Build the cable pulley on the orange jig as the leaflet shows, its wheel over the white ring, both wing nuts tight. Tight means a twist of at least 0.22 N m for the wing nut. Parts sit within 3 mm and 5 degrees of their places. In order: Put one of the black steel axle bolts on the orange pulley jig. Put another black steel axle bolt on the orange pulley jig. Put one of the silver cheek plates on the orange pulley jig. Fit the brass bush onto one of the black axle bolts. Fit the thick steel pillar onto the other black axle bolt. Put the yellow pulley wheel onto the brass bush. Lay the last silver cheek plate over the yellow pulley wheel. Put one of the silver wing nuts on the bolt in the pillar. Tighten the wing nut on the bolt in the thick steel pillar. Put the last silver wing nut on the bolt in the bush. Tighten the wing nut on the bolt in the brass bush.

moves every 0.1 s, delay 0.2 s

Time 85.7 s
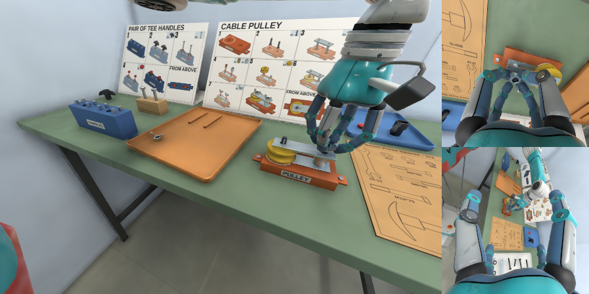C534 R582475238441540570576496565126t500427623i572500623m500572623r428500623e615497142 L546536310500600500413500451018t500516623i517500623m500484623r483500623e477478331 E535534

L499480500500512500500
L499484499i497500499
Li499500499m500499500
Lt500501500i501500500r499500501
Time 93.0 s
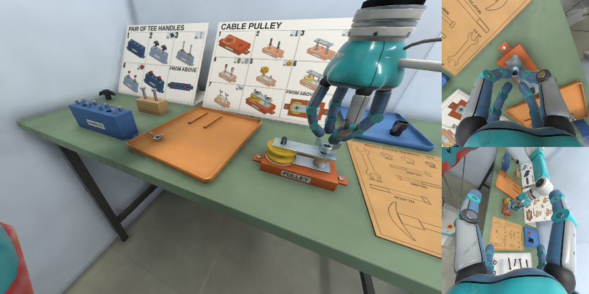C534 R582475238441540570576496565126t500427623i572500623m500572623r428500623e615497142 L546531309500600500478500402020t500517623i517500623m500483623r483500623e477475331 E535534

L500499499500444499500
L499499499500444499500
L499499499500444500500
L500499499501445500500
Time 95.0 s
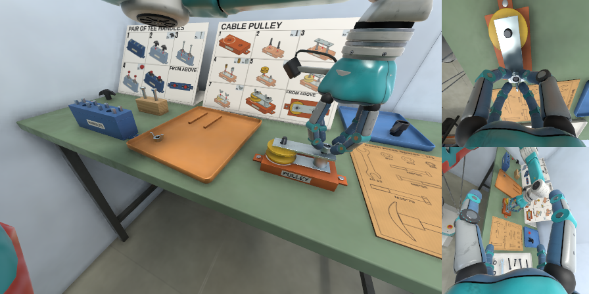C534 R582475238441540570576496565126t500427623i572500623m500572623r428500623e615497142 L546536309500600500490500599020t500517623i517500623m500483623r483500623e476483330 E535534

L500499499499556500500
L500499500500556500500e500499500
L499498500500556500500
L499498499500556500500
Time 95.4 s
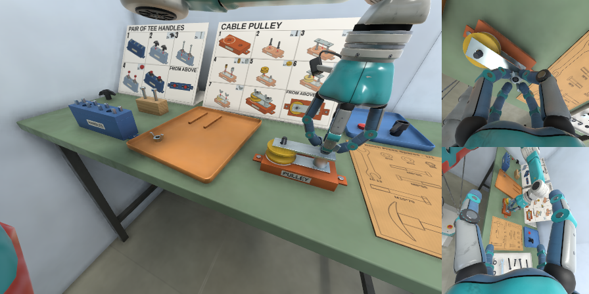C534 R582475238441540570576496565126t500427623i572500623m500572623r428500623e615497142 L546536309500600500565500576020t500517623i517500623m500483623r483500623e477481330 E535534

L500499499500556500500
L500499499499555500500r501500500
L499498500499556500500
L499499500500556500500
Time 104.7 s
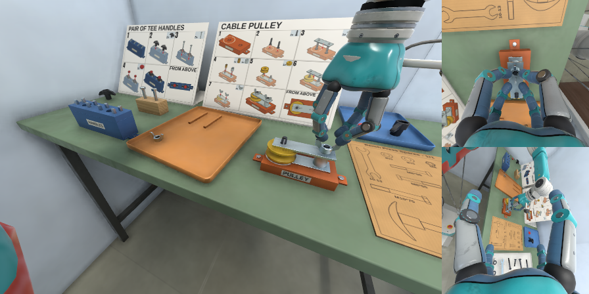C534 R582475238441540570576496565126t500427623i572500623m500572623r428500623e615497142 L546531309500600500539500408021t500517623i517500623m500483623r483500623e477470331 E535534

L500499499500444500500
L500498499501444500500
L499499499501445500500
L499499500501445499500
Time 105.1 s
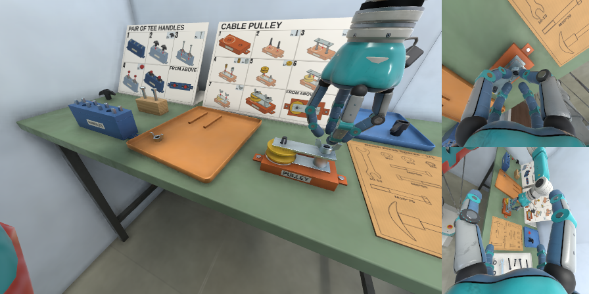C534 R582475238441540570576496565126t500427623i572500623m500572623r428500623e615497142 L546531310500600500594500466021t500517623i517500623m500483623r483500623e477470331 E535534

L499499500500444499500
L500498499500444500500
L500499499500444500500
L500499499501444500500
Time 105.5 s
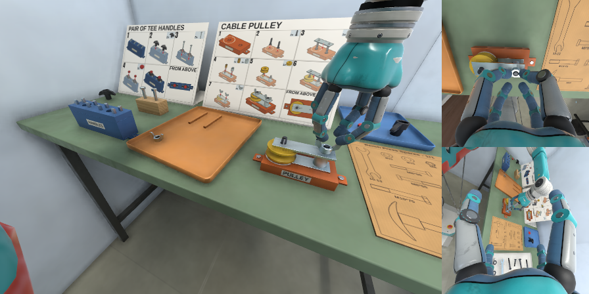C534 R582475238441540570576496565126t500427623i572500623m500572623r428500623e615497142 L546531310500600500589500546021t500517623i517500623m500483623r483500623e477471331 E535534

L499499500501444500500
L499498500500445500500e500505500
L500500500500448500500
L500509499500467500500
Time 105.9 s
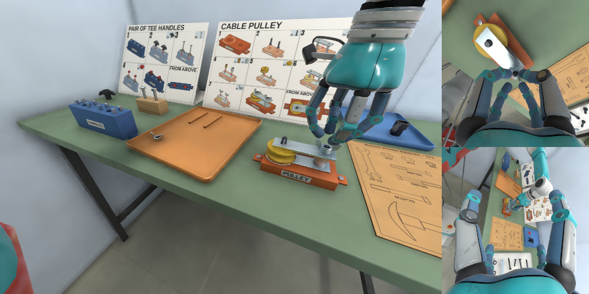C534 R582475238441540570576496565126t500427623i572500623m500572623r428500623e615497142 L546531309500600500525500597021t500517623i517500623m500483623r483500623e477471331 E535534

L500516499500492500500
L499512499500521500500
L500504499500544500500
L500499500500554500500
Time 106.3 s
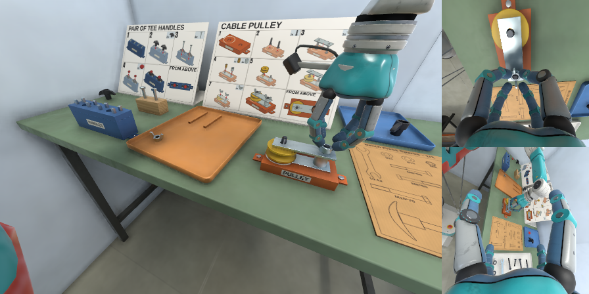C534 R582475238441540570576496565126t500427623i572500623m500572623r428500623e615496142 L546535310500600500478500598021t500517623i517500623m500483623r483500623e477475331 E535534

L500498499500556500500
L499498499500556500500r499500500
L499499499499556500500
L499499499499556500500
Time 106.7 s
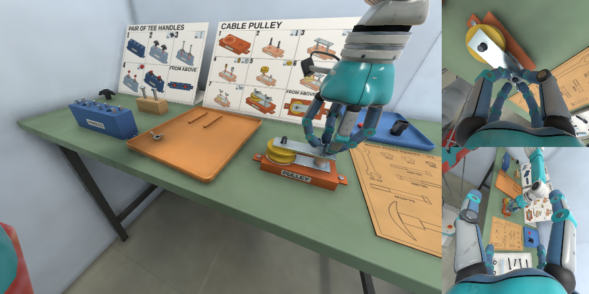C534 R582475238441540570576496565126t500427623i572500623m500572623r428500623e615496142 L546536310500600500548500588021t500517623i518500623m500483623r483500623e477474331 E535534

L500499500500556500500
L500498500500556500500
L499498499500556500500
L499499499500555500500i499500501r501500500
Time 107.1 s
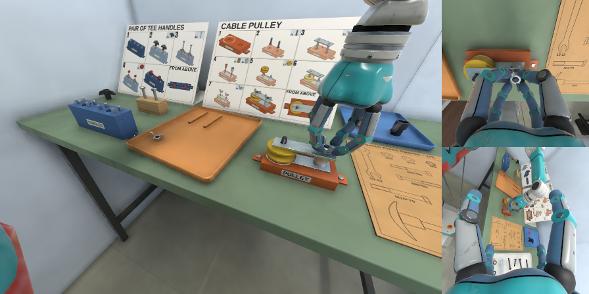C534 R582475238441540570576496565126t500427623i572500623m500572623r428500623e615496142 L546536310500600500597500524021t500517623i518500623m500483623r482500623e477473331 E535534

L499499500500556500500
L500498500499556501500i499500500
L500498500499556501500
L500499499500556500500
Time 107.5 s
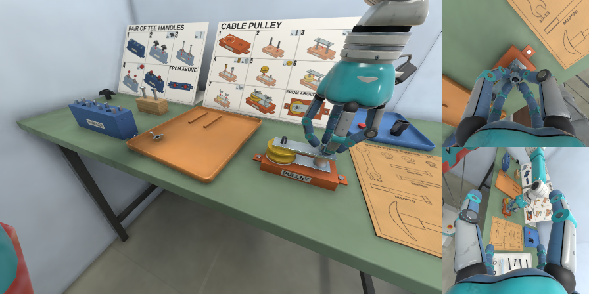C534 R582475238441540570576496565126t500427623i572500623m500572623r428500623e615496142 L546536310500600500583500444021t500517623i518500624m500483623r482500623e477473331 E535534

L499499499500556500500
L499498500500556500500
L499499500499556500500
L500499499499556500500
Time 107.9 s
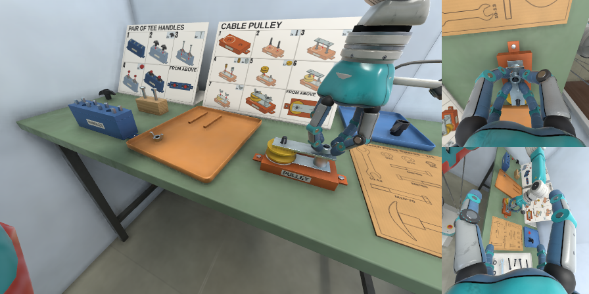C534 R582475238441540570576496565126t500427623i572500623m500572623r428500623e615496142 L546536309500600500515500401021t500517623i518500624m500483623r482500623e478472331 E535534

L500499499500556500500i498500499
L499498499500555500500r501500499
L499498500500555501500
L499499500500556501500
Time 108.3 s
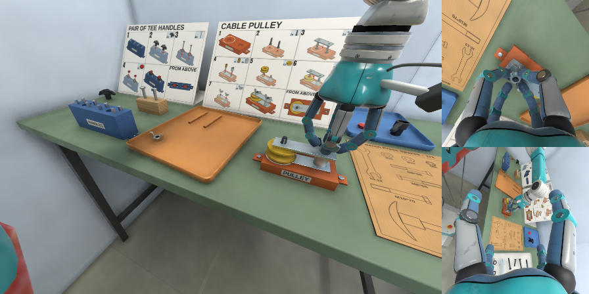C534 R582475238441540570576496565126t500427623i572500623m500572623r428500623e615496142 L546536309500600500445500416021t500517623i518500624m500483623r482500623e477472331 E535534

L500497499500552500500i498500499
L500489499500533500500r501500500
L499482500500512500500
L499485500i498500499
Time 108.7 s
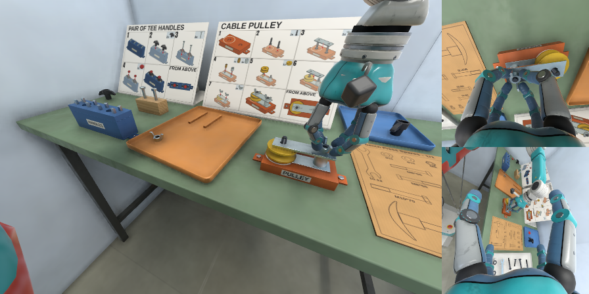C534 R582475238441540570576496565126t500427623i572500623m500572623r428500623e615496142 L546536309500600500400500491021t500517623i518500623m500483623r483500623e477471331 E535534

Li499500500
Li501500500r499500500
Lr499500500
L500499499500496500500
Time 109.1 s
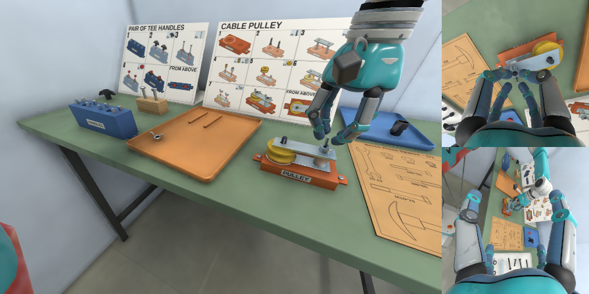C534 R582475238441540570576496565126t500427623i572500623m500572623r428500623e615496142 L546531310500600500400500502021t500517623i516500623m500483623r484500623e477468331 E535534

L500499499500477500500
L500499500500457500500
L499498500500447500500
L499498499500445500500
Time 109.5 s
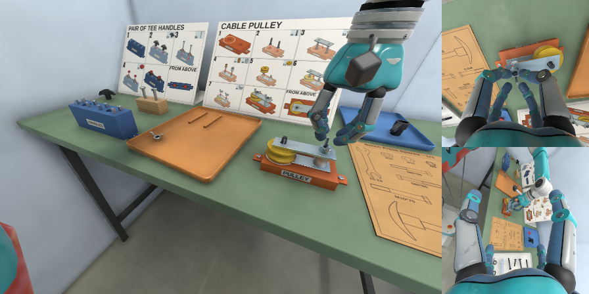C534 R582475238441540570576496565126t500427623i572500623m500572623r428500623e615496142 L546531309500600500402500479021t500517623i517500623m500483623r483500623e477469331 E535534

L500499499501444500500
L500499499501444500500
L499499500501444499500
L499498500500444499500
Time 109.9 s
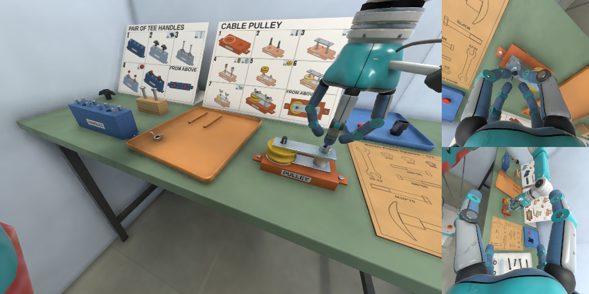C534 R582475238441540570576496565126t500427623i572500623m500572623r428500623e615496142 L546531309499600500449500414021t500517623i517500623m500483623r483500623e477469331 E535534

L500499500500445499500
L500499499500445500500
L499499499501444500500
L499498499501444500500
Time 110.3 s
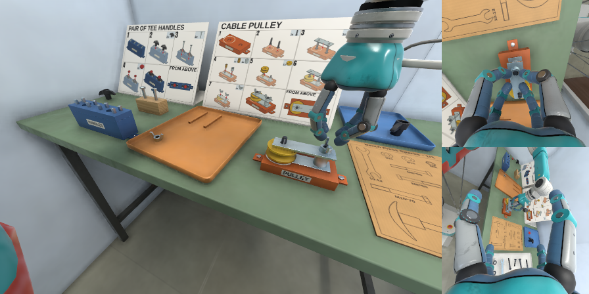C534 R582475238441540570576496565126t500427623i572500623m500572623r428500623e615496142 L546531310500600500528500404021t500517623i517500623m500483623r483500623e477469331 E535534

L500498500501444500500
L500499500500444499500
L500499499500445499500
L499499499500445500500
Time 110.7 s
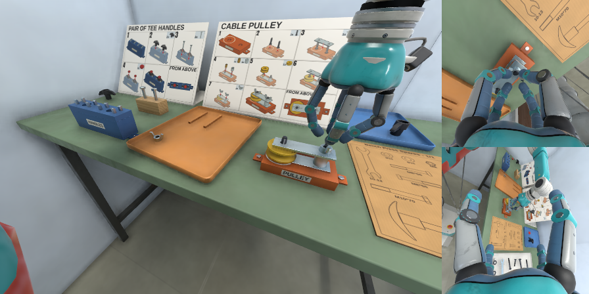C534 R582475238441540570576496565126t500427623i572500623m500572623r428500623e615496142 L546531310500600500590501457021t500517623i517500623m500483623r483500623e477469331 E535534

L500498500501444500500
L500498500501444500500
L499499499501444500500
L499499499500444500500e500497500
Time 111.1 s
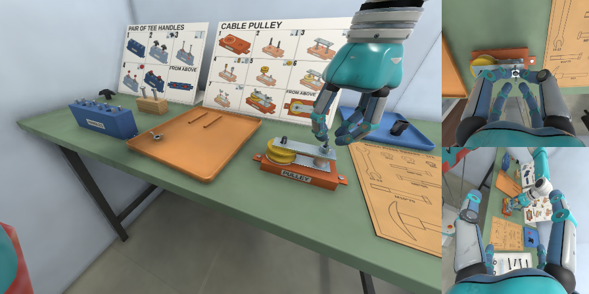C534 R582475238441540570576496565126t500427623i572500623m500572623r428500623e615496142 L546531310500600500593500537021t500517623i517500623m500483623r483500623e477469331 E535534

L500499499500444500500
L500498500501445500500
L499499500501445500500
L499500500500448499500
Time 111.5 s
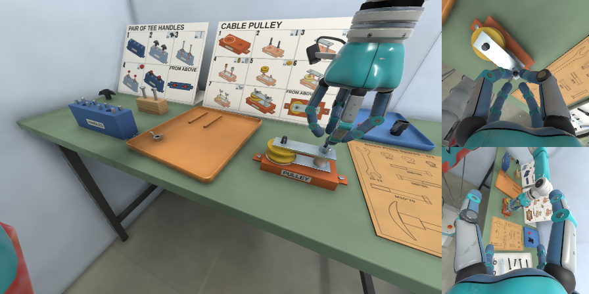C534 R582475238441540570576496565126t500427623i572500623m500572623r428500623e615496142 L546531309500600500535500594021t500517623i517500623m500483623r483500623e477468331 E535534

L500509499500467499500
L500516499500492500500
L500512499500521501500
L500503500500544500500
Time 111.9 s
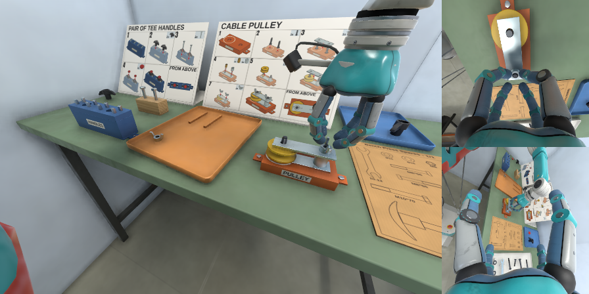C534 R582475238441540570576496565126t500427623i572500623m500572623r428500623e615496142 L546533310500600500478500598021t500517623i517500623m500483623r483500623e477469331 E535534

L499499499500554500500
L499499499500555500500
L499499499500556500500
L499499500499556500500m500501500
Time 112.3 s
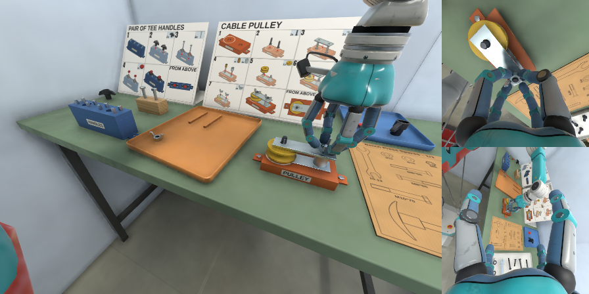C534 R582475238441540570576496565126t500427623i572500623m500572623r428500623e615496142 L546536309500600500539500592022t500518624i517500623m500482623r483500623e478471331 E535534

L500498500499556500500t500499499
L500498500500556500500
L500499499500556500500
L499499499500556500500m500501500
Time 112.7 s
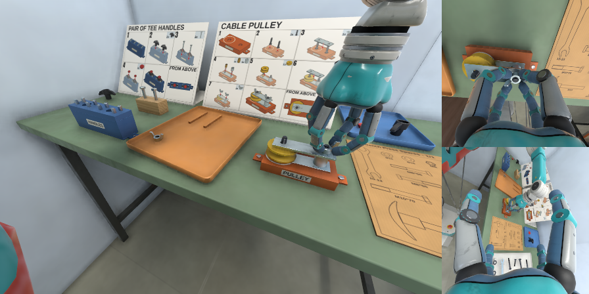C534 R582475238441540570576496565126t500427623i572500623m500572623r428500623e615496142 L546536310500600500594500533022t500518623i517500623m500482623r483500623e477471331 E535534

L499498500500556500500
L500498500500556500500
L500499499500556500500
L500499499499556500500t500498500
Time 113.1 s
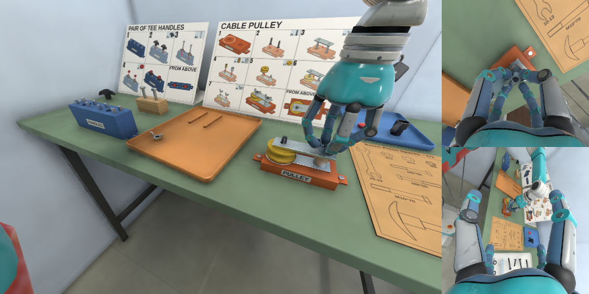C534 R582475238441540570576496565126t500427623i572500623m500572623r428500623e615496142 L546536310500600500588500453022t500518623i517500623m500483623r483500623e478471331 E535534

L499498500499556501500
L499498500500556500500
L500499499500556500500
L499499499500556500500
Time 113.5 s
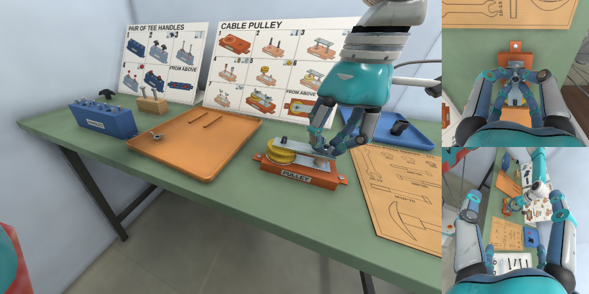C534 R582475238441540570576496565126t500427623i572500623m500572623r428500623e615496142 L546536309500600500524500403021t500518624i517500623m500483623r483500623e478471331 E535534

L499498500500555500500
L500498500500555501500
L500499500500556501500
L499499500499556500500
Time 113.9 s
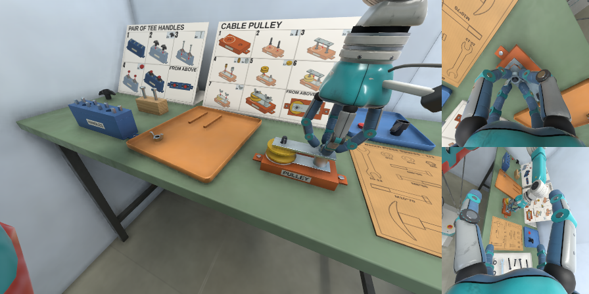C534 R582475238441540570576496565126t500427623i572500623m500572623r428500623e615496142 L546536309500600500445500416021t500517624i517500623m500482624r483500623e477470331 E535534

L499499500499556500500
L499497500500553500500t500498499m500502499
L500489500500534500500
L500481500
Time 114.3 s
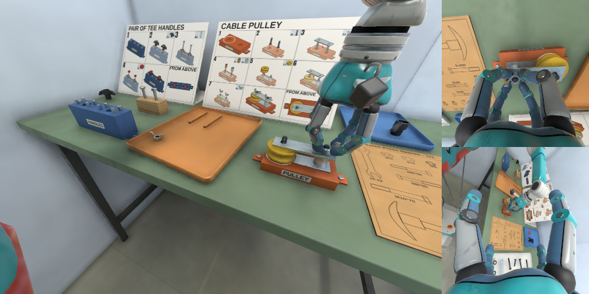C534 R582475238441540570576496565126t500427623i572500623m500572623r428500623e615496142 L546536309500600500401500483023t500517624i517500623m500481624r483500623e477470331 E535534

L500482499t500498498m500505498
hold
Lt500501500m500501499
Lt500501501m500499500
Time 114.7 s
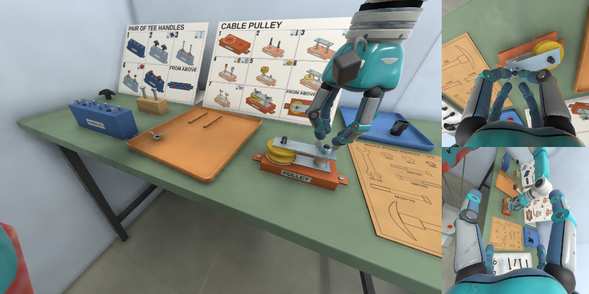C534 R582475238441540570576496565126t500427623i572500623m500572623r428500623e615496142 L546531309500600500400500503019t500516622i517500623m500483623r483500623e477468331 E535534

hold
hold
L500499500500480500500
L500499500501460500500
L499499500501451500500
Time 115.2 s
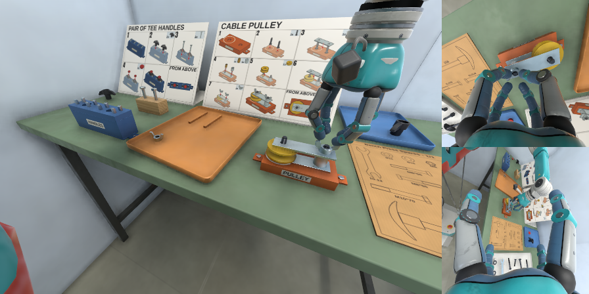C534 R582475238441540570576496565126t500427623i572500623m500572623r428500623e615496142 L546531309500600500400500503020t500517623i517500623m500483623r483500623e477468331 E535534

L499498499500451500500
L499498499500451500500
L500499500500451500500
L500499500501451499500
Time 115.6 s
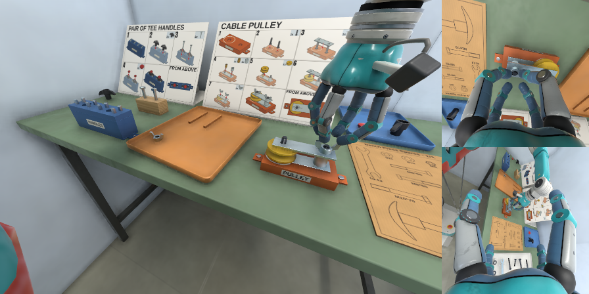C534 R582475238441540570576496565126t500427623i572500623m500572623r428500623e615496142 L546531310500600500414500449020t500517623i517500623m500483623r483500623e477467331 E535534

L500499499501451499500
L499498499500451500500e502496499
L500500500500454500500
L500508500500471500500
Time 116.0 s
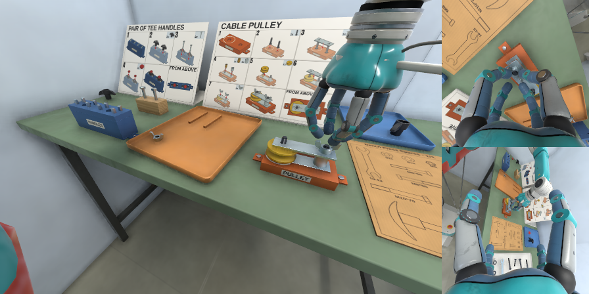C534 R582475238441540570576496565126t500427623i572500623m500572623r428500623e615496142 L546531310500600500479500402020t500517623i517500623m500483623r483500623e477467331 E535534

L499517499500492500500
L499512499500513500500
L500503499500528500500
L500499499500535500500
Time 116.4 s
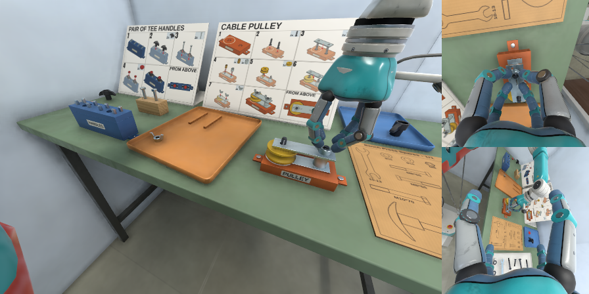C534 R582475238441540570576496565126t500427623i572500623m500572623r428500623e614497142 L546536310500600500522500402020t500517623i517500623m500483623r483500623e478469331 E535534

L499499500500534500500
L499499500500521500500i499500500r502500500
L500499500500508500500
Li498500500r502500500
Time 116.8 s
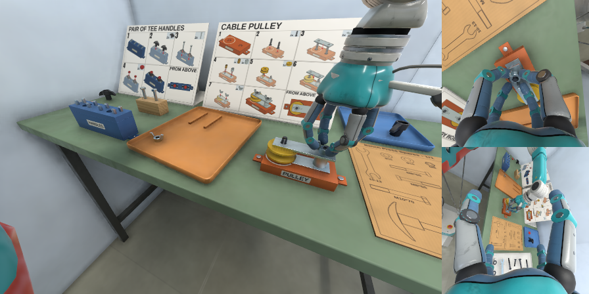C534 R582475238441540570576496565126t500427623i572500623m500572623r428500623e615497142 L546537310500600500477500403020t500517623i518500623m500483623r481500623e478470331 E535534

Li497500500
L500499499500500500500r503500500
L499500499500489500500r503500499
L499498500500478500500i497500499
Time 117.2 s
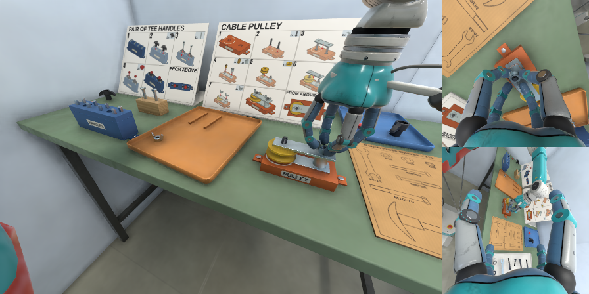C534 R582475238441540570576496565126t500427623i572500623m500572623r428500623e615497142 L546537310500600500472500404020t500517623i519500624m500483623r481500624e478470331 E535534

L499488500500483500500r503500499
L498477500500492499500
L488472503500496499500r502500499
L475473508500495500500t500503500i504500500m500496501r496500500
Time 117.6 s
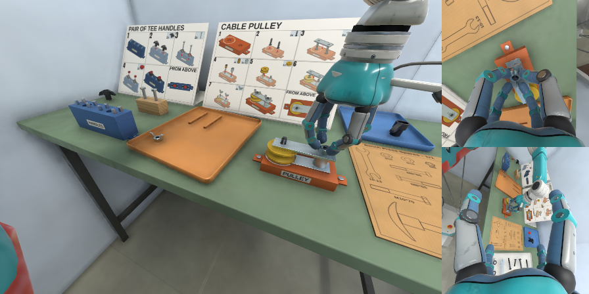C534 R582475238441540570576497565126t500427623i572500623m500572623r428500623e614497142 L546535310499600500494500400020t500517623i517500623m500483623r483500623e478469331 E535534

L461482513500493500500
L451493517500492500500
L447498518500492501500m500499500
L447499517500492501500
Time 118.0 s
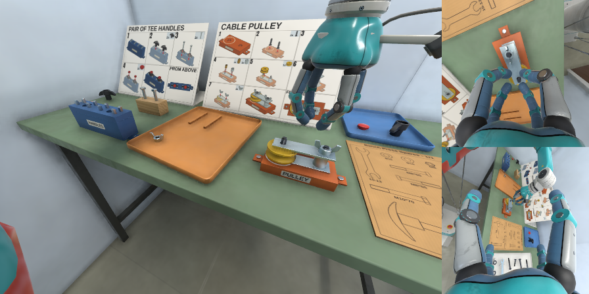C534 R582475238441540570576496565126t500427623i572500623m500572623r428500623e614497142 L536525313500600500502500400025t500519623i518500623m500481623r482500623e467462336 E535534

L447499517500492500500
L447498517500492500500
L446498517499492501500e444491498
L447499517499492501500
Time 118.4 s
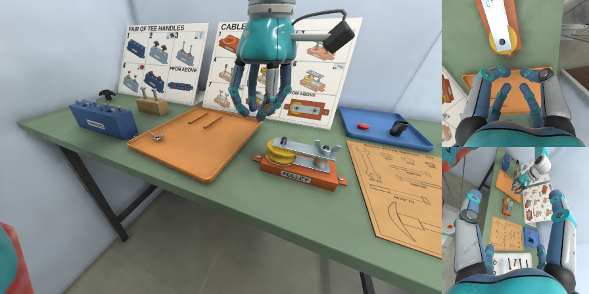C534 R582475238441540570576497565126t500427623i572500623m500572623r428500623e614497142 L513525321500600501514500401026t500520623i520500623m500480623r480500623e444461341 E535534

L447499518500492500500
L447499518500492500500
L447498517500492501500
L448499517500492501500
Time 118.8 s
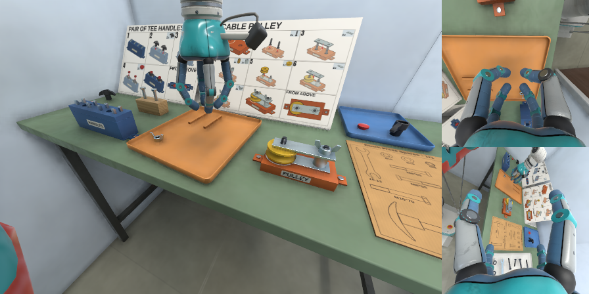C534 R582475238441540570576497565126t500427623i572500623m500572623r428500623e614497142 L490525329500600500526500404026t500520623i520500623m500480623r480500623e419457338 E535534

L451504516500492500500
L457512514500493500500
L472522509500494501500
L487530505500496501500
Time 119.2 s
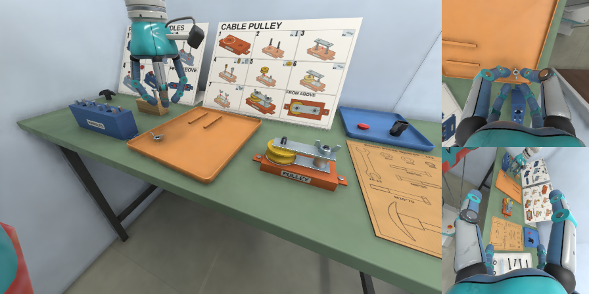C534 R582475238441540570576496565126t500427623i572500623m500572623r428500623e615497142 L468526337500600500538500407026t500520623i520500623m500480623r480500623e398454329 E535534

L496530502500498500500
L499524500e505507505
L500514499
L500505499
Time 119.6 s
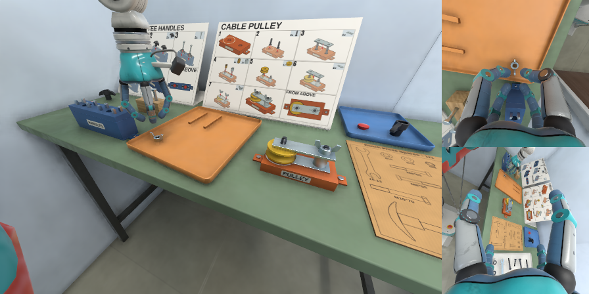C534 R582475238441540570576497565126t500427623i572500623m500572623r428500623e614497142 L460537340500600500544500410026t500520623i520500623m500480623r480500623e394457327 E535534

hold
L500500500
hold
hold
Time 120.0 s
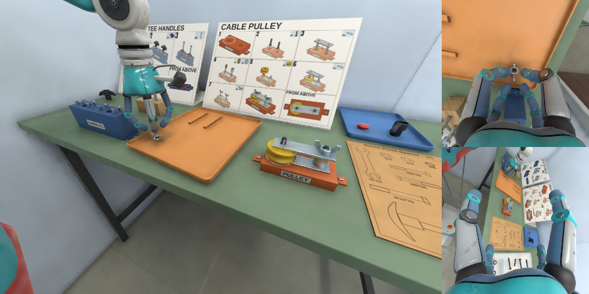C534 R582475238441540570576496565126t500427623i572500623m500572623r428500623e614497142 L460542339500600500544500410026t500520623i520500623m500480623r480500623e395458328 E535534

L500498499
hold
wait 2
L500506500
L500513501
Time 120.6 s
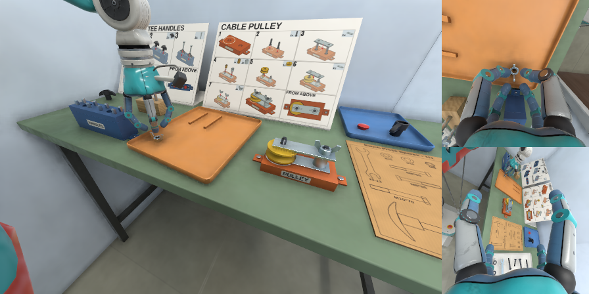C534 R582475238441540570576496565126t500427623i572500623m500572623r428500623e614497142 L460542339500600500544500410026t500520623i520500623m500480623r480500623e395458328 E535534

L500516500
L500514500t500496500i496500500m500504500r504500500
L500511499t500495500i495500500m500505500r505500500
L499508500t500495500i495500500m500505500r505500500
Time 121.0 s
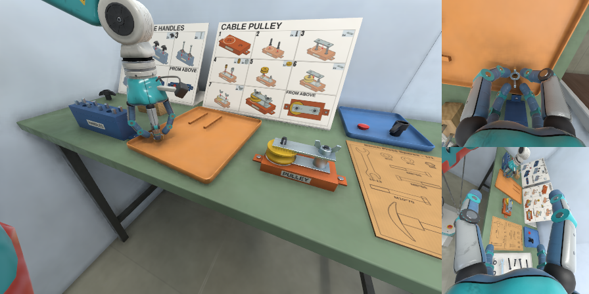C534 R582475238441540570576496565126t500427623i572500623m500572623r428500623e614497142 L460547340500600500544500410026t500520623i520500623m500480623r480500623e396461329 E535534

Lt500495500i495500500m500506500r505500500
L500500499t500495500i495500500m500506500r505500500
Lt500499499i498500499m500502499r502500499
L500500499t500496497i493500496m500507496r507500496
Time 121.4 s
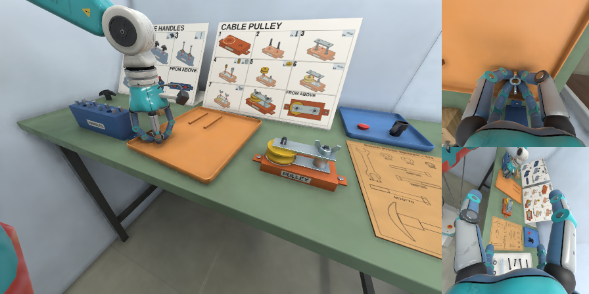C534 R582475238441540570576496565126t500427623i572500623m500572623r428500623e615497142 L460550340500600500544500410016t500514624i515500624m500485624r485500624e397463330 E535534

Lt500492495i489500493m500512493r511500493
Lt500490495i487500493m500514493r513500493
L500497500
L500489500t500491496
L500480500
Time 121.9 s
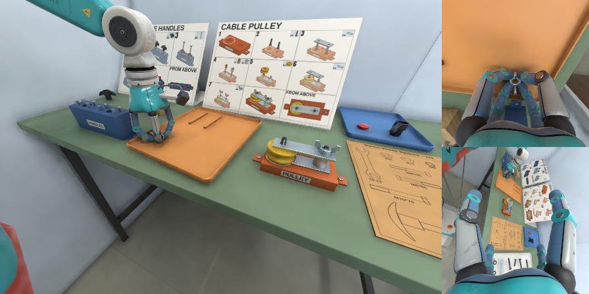C534 R582475238441540570576496565126t500427623i572500623m500572623r428500623e614497142 L460550340500600500544500410013t500513623i514500623m500486623r487500623e397463330 E535534

L500474499m500513493
L500472499
L500472500500499500500
L501472500500498500500
